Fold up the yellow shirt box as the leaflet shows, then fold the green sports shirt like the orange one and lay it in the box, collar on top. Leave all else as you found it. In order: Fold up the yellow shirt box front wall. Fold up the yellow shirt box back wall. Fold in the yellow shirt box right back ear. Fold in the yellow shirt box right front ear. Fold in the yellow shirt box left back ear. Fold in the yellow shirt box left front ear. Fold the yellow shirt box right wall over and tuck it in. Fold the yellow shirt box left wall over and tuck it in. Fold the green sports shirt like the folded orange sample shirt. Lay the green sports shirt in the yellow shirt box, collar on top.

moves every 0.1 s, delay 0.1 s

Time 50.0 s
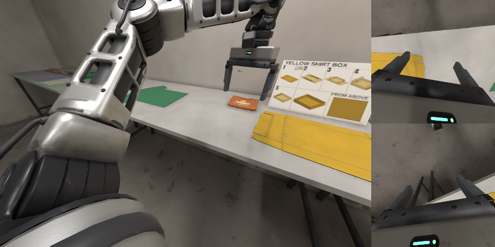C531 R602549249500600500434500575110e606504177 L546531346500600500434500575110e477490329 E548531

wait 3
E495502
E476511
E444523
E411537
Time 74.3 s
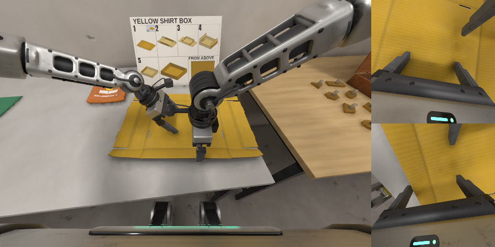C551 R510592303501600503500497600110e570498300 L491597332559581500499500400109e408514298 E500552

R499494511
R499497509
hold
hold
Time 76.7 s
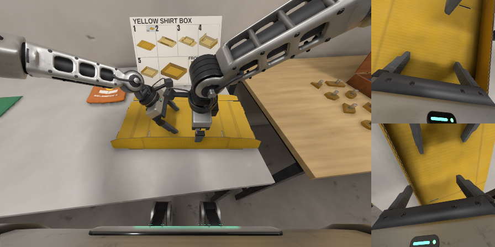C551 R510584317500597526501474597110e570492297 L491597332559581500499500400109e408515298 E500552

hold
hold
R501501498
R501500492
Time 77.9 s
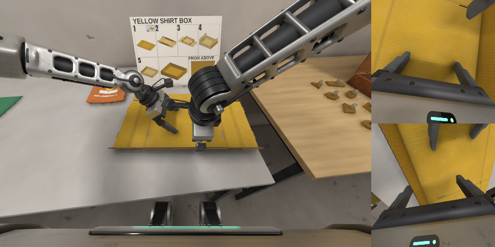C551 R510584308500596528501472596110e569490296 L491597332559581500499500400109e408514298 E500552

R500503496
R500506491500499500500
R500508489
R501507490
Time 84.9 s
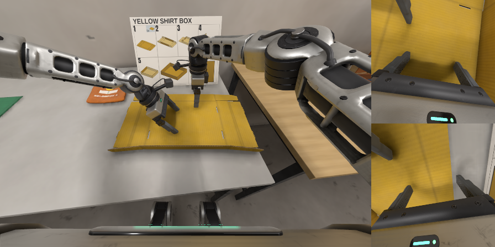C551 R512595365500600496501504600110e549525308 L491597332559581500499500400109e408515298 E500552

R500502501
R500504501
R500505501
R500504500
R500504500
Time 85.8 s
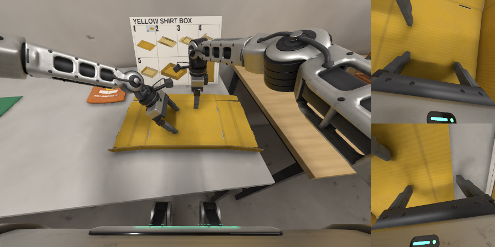C551 R512597365500600496501504600110e549526308 L491597332559581500499500400109e408515298 E500552

R500504500
R500504501
R500504501
R500501501
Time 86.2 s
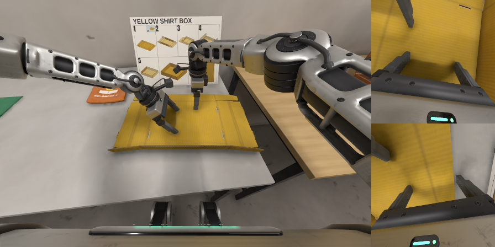C551 R511598364500600496501504600110e549527308 L491597332559581500499500400109e408515298 E500552

hold
hold
hold
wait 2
R501501498
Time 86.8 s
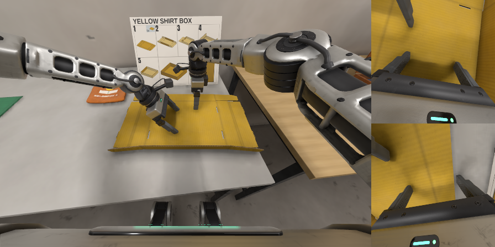C551 R511598364500600496501504600110e549527308 L491597332559581500499500400109e408515298 E500552

R502502495
R502502494
R501501494
hold
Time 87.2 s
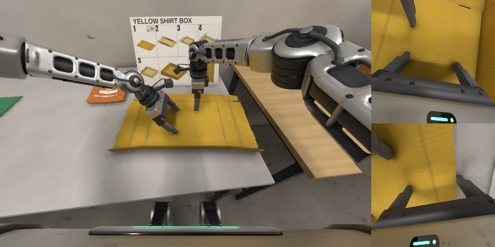C551 R512598363500600497500503600110e552525308 L491597331559581499498500400109e408515298 E500552

R499501496 L499516497
R500501501500500500500 L500501501500500500500
hold
L501501501
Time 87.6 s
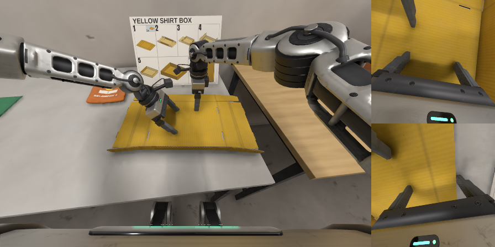C551 R512598362500600498501502600110e553524307 L491597331559581499498500400110e408515297 E500552

R500499500
hold
L500502500
L500505500
L500507500
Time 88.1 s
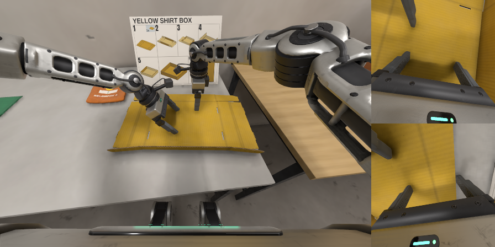C551 R512598362500600497501503600110e553524307 L491597331559581499498500400110e408515297 E500552

L500509500
hold
L500510500
hold
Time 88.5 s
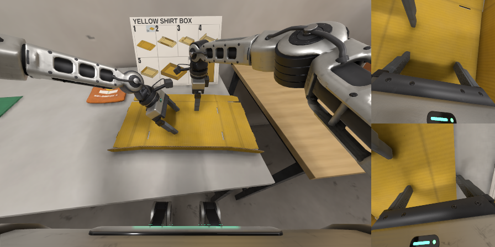C551 R512598362500600497501503600110e553524308 L491597331560580499498500400110e408515298 E500552

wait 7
R500501502498500500500
R500501503496501500500
R499502501
hold
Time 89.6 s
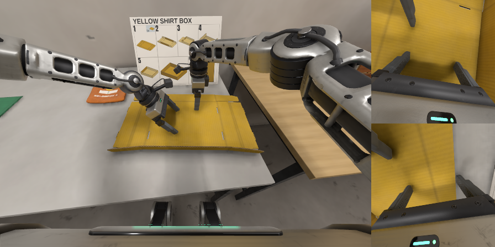C551 R512598363500600495501505600110e551526308 L491597331560580499498500400110e408515298 E500552

R500502500
hold
hold
R500502499
R500501498
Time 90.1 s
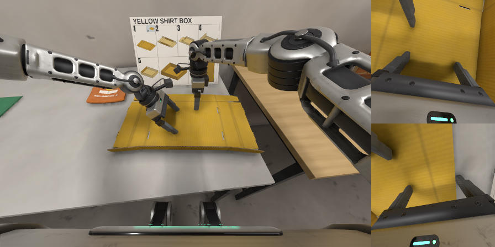C551 R512598363500600494502506600110e551526308 L491597331560580499498500400110e408515298 E500552

R500501497
R500501497
R500501497
hold
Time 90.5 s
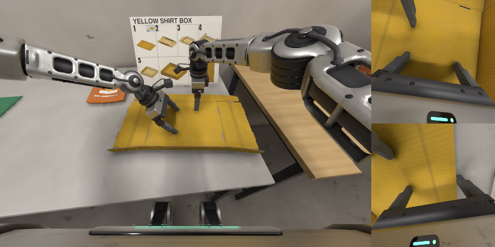C551 R512598362500600495501505600110e552525308 L491597331560580499498500400110e408515297 E500552

R500501497
R500499497
R500498497
R499496497
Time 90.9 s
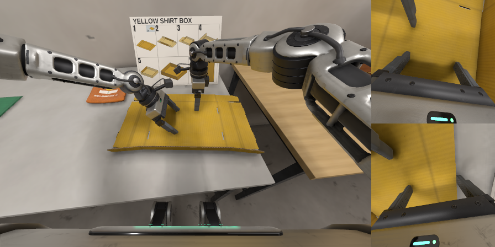C551 R512598362500600495501505600110e553525308 L491597331560580499497500400110e408515297 E500552

R499495497
R499494496
R499492496
R498491496
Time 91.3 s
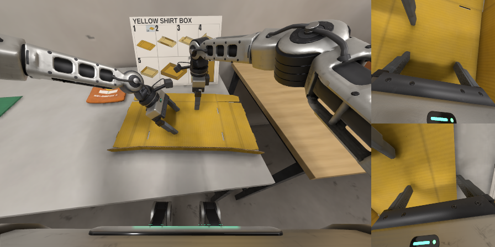C551 R512596361500600495502505600110e553523307 L491597331560580498497500400110e408515297 E500552

R498491496
R500492498
R501495499
hold
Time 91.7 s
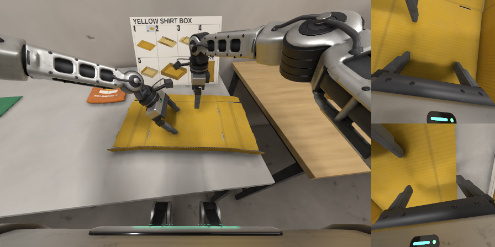C551 R512592360500600494501506600110e555520307 L491597331560580498497500400110e408516298 E500552

R500501501
hold
hold
R494506505
R487512509499501500500
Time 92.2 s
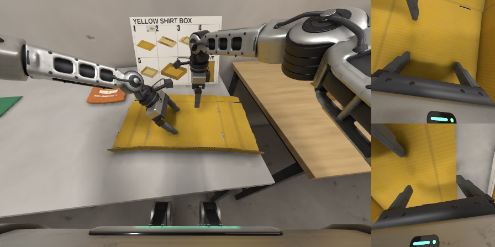C551 R512591360500600494502506600110e555520307 L491597331560580498497500400110e408516298 E500552

R482514509
R482512507
R489510503
R496508500
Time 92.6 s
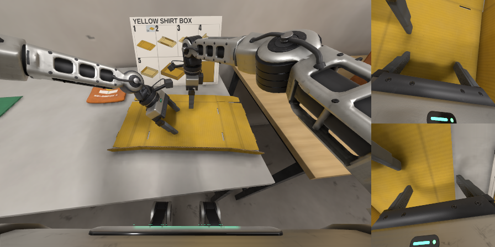C551 R505596363500600493502507600110e543527307 L491597331560580498497500400110e408516298 E500552

R500505500
hold
R500502501
hold
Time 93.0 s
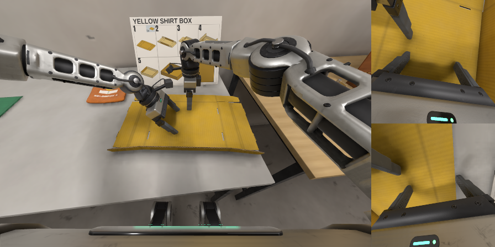C551 R504598362500600494502506600110e542529307 L491597331560580498497500400110e408516298 E500552

hold
R500502501500500500497
hold
R501502501500500500497
hold
R500501500499500500497
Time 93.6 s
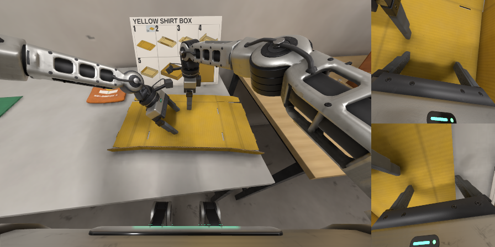C551 R504598363500600494502506600104e543528307 L491597331560580498497500400110e408516298 E500552

hold
R500501499499501500497
hold
R500502498499500500497
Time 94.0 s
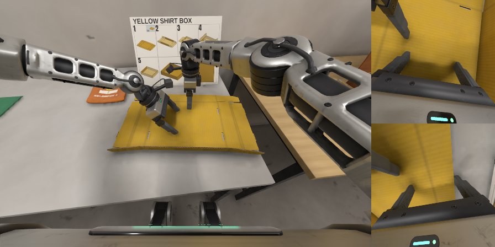C551 R504598363500600495503505600100e543528307 L491597331560580498497500400110e408516298 E500552

hold
hold
hold
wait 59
R500500497
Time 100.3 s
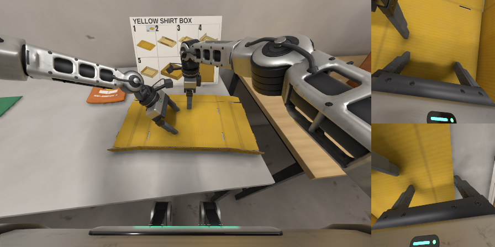C551 R504598363499600495503505600098e543528307 L491597331560580498497500400110e408516298 E500552

R500499497
R500497497
R500495496
R500493495
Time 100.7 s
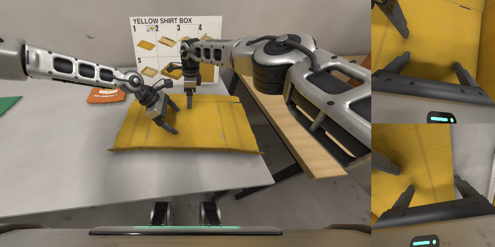C551 R504597363499600495503505600099e543528307 L491597331560580498497500400110e408516298 E500552

R500492495
R499490494
R500490495499500500497
R500492496
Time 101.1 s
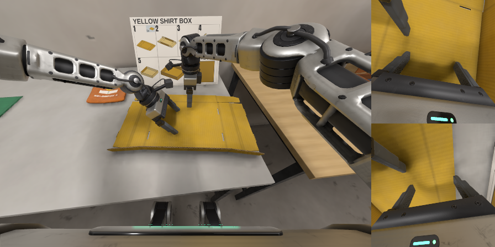C551 R504593361500600494503506600097e546524307 L492597331560580498496500400109e408516298 E500552

R499492496499500500497
R500493495
R500494495500500500497
hold
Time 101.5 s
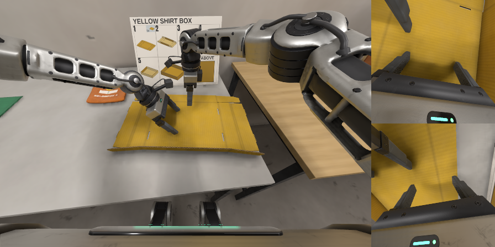C551 R504589358500600494503506600088e549521307 L492597331560580498496500400109e408516298 E500552

R500500500 L499509502
hold
L499510502
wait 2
R500502502
hold
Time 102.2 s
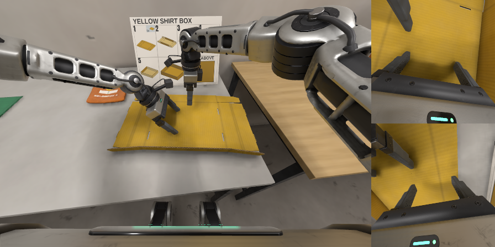C551 R504589358500600494503506600088e550520307 L492597331560580498496500400109e408516298 E500552

hold
hold
L499511502
L499512502
L499513502
hold
hold
hold
L499514502
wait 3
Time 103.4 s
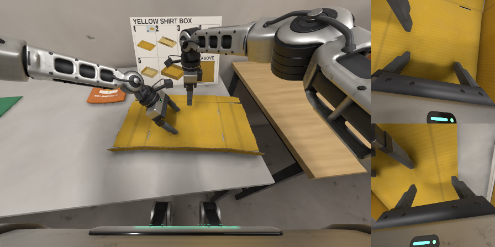C551 R504589358500600494502506600088e550520307 L492597331560580498496500400109e408516298 E500552

R499507507500501500522
R498512511500502500500
R498515512501501500500
R500516511
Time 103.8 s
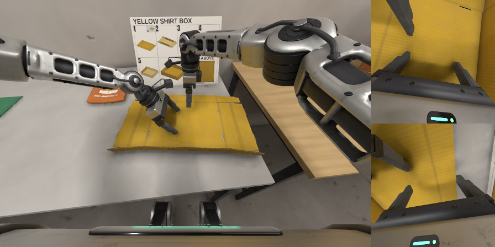C551 R504592361500600494504506600110e547523307 L492597331560580498496500400109e408516298 E500552

R500515507
R500512504
R500509502
R500507500
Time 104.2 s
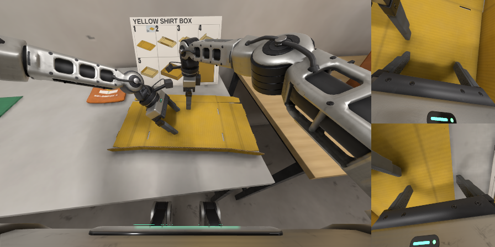C551 R504597363500600495504505600110e543528307 L492597331560580498496500400109e407516298 E500552

R500504500
R500503500
hold
hold
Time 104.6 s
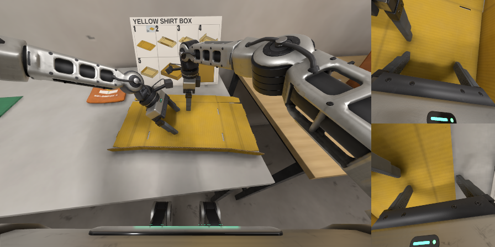C551 R504598363500600496504504600110e543528307 L492597331560580498496500400109e407516298 E500552

R500502499
R500503497
R500503497
R500503497
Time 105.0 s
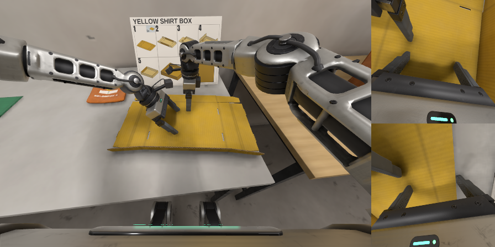C551 R504598362500600496504504600110e545527307 L492597331560580498496500400109e407516298 E500552

R500503497
R500503496
L499513502
hold
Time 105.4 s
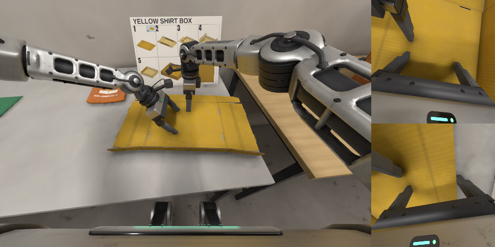C551 R504598361499600497504503600110e546527307 L492597331560580498496500400109e407516298 E500552

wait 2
R500502495
R500499494
R500496494
R499494493
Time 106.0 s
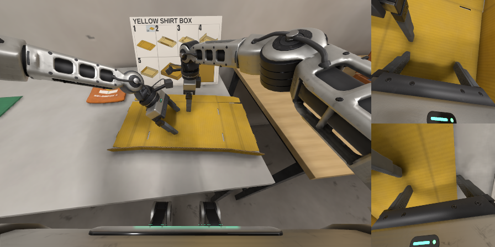C551 R504598361499600497504503600110e547526307 L492597331560580498496500400109e408516298 E500552

R499492493
R499490491
R498489490
R500503504501500500500 L501501501500499500500
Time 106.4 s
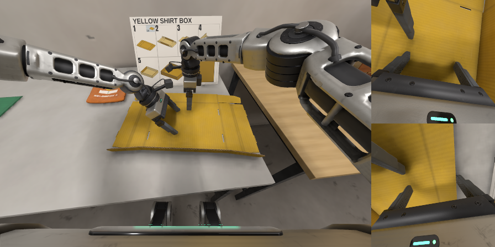C551 R504595359500600496504504600110e549523307 L491597330560580497495500400109e407516297 E500552

hold
L501501501
hold
hold
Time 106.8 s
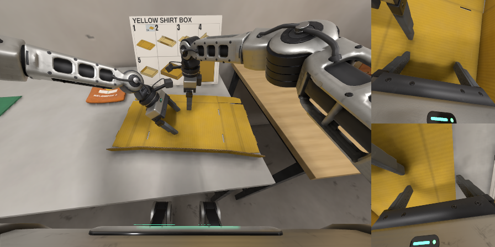C551 R504595360500600497504503600110e549523307 L492597330560580497495500400110e407516297 E500552

hold
L500504500
L500507500
R500501500 L500509500
L499510500
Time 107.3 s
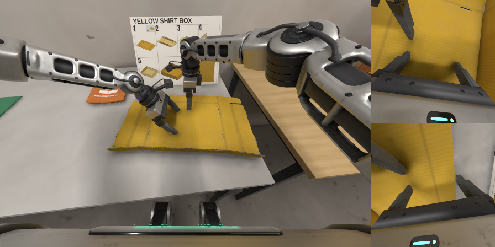C551 R504595360500600497504503600110e549524307 L492597331560580498496500400110e407516298 E500552

hold
hold
hold
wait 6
R499504504498500500500
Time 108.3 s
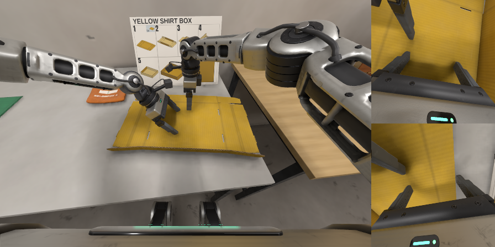C551 R504595360500600497504503600110e549524307 L492597331561579498496500400110e407517297 E500552

R499506506497501500500
R499508504
R499507502499500500500
R500506500
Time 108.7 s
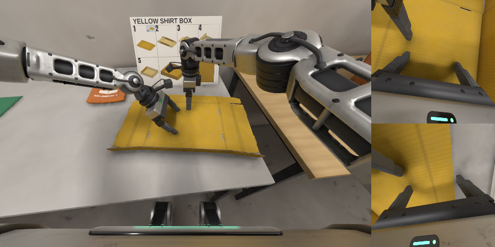C551 R504597362500600495505505600110e545527307 L492597331561579498496500400110e407517297 E500552

R500504499
R500502498
R500502497
R500502497
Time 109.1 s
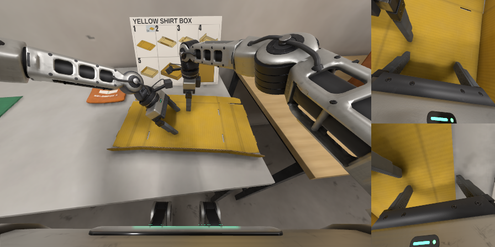C551 R504598361500600495505505600110e545527307 L492597331561579498496500400110e407517297 E500552

R500502497
R500503497
R500503496
hold
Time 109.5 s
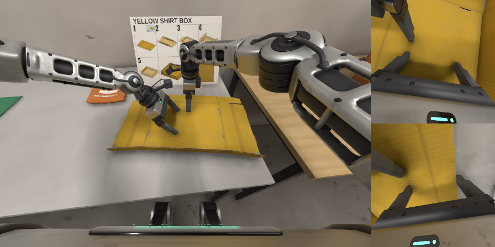C551 R504598361500600496505504600110e546526307 L492597331561579498496500400110e407517297 E500552

R500502495
R500502494
hold
R499503494
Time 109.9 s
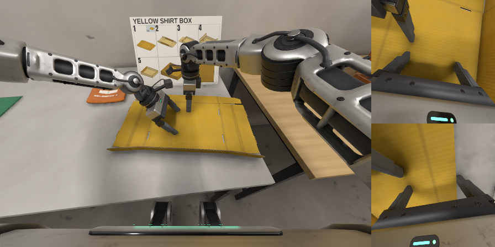C551 R504598360500600496505504600110e547526307 L492597331561579497495500400110e407517297 E500552

L500509501
hold
R499502493
hold
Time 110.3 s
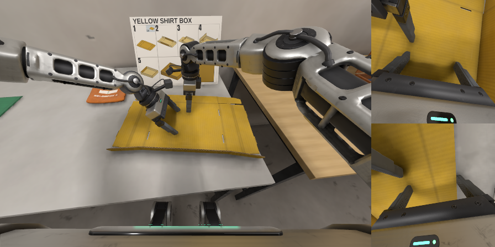C551 R504598360500600497505503600110e548526307 L492597330561579497495500400110e407517297 E500552

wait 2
R498501495
R498500495
R498498494
R498495494
